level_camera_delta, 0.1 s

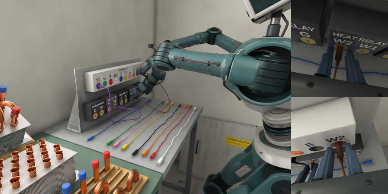R -8 188 1135, -63 71 31, 45 1 90, 22. L -58 317 1031, -63 71 32, 46 0 89, 22. Base. Camera 1253, 1 30 96, 100 -2 0

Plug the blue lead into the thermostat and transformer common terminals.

R501499499 L502498499500500500500 B500500500
